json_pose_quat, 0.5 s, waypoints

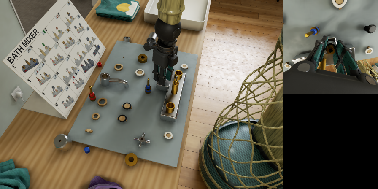R 569 -161 77, 0 0 -100, -88 -47 0, 27. Camera 845 462 797, -18 -60 -78, -96 29 0
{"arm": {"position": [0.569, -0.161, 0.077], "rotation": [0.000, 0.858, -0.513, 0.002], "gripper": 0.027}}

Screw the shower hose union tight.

{"arm": {"position": [0.569, -0.161, 0.078], "rotation": [0.001, 0.614, -0.789, 0.002], "gripper": 0.000}}
